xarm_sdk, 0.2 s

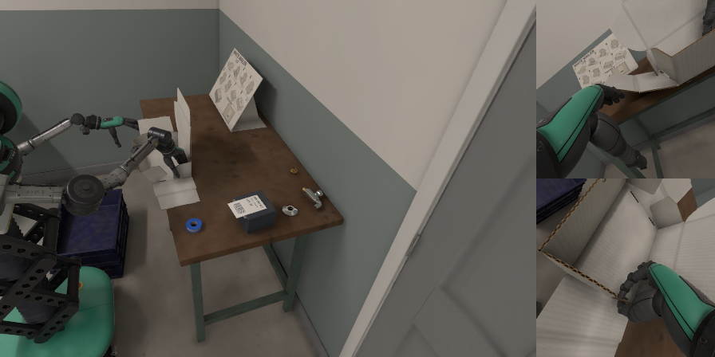R 597 61 907, 25 -30 -92, 15 95 -27, 40, tips 16 39 123, 23 50 119, 4 138 114, -14 120 116, -27 106 101. L 439 406 890, 54 -5 -84, -84 -7 -53, 96, tips 15 17 121, 21 -108 123, 4 -107 125, -12 -109 120, -27 -103 103. Base. Camera 489 -1038 1771, 32 71 -63, 93 -35 8
right.set_servo_cartesian([597.4, 60.6, 907.0, -163.6, 16.8, 175.6])
right.set_gripper_position(354)
right.move_thumb(15.8, 39.0, 122.7)
right.move_index(22.8, 49.9, 118.9)
right.move_middle(3.6, 138.0, 114.4)
right.move_ring(-13.6, 120.4, 116.0)
right.move_little(-26.5, 105.7, 100.8)
left.set_servo_cartesian([439.0, 406.4, 890.4, -147.7, -4.6, -88.3])
left.set_gripper_position(850)
left.move_thumb(15.1, 16.9, 121.0)
left.move_index(20.9, -107.9, 123.2)
left.move_middle(4.0, -107.1, 124.6)
left.move_ring(-12.5, -109.3, 120.5)
left.move_little(-26.8, -103.0, 102.9)
base.move(0.0, 0.0, 0.0)

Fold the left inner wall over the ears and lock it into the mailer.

right.set_servo_cartesian([598.0, 56.6, 896.6, -160.7, 15.8, 176.7])
right.set_gripper_position(224)
right.move_thumb(18.0, 53.9, 117.2)
right.move_index(20.2, 41.0, 114.1)
right.move_middle(11.5, 126.9, 120.9)
right.move_ring(-13.5, 119.6, 116.8)
right.move_little(-28.4, 106.8, 100.7)
left.set_servo_cartesian([449.0, 381.5, 922.3, -147.7, -8.4, -85.3])
left.set_gripper_position(820)
left.move_thumb(15.1, 8.0, 123.3)
left.move_index(20.9, -102.7, 125.3)
left.move_middle(4.0, -104.9, 124.7)
left.move_ring(-12.5, -109.0, 120.6)
left.move_little(-27.7, -106.0, 100.6)
base.move(0.0, -0.1, 0.0)
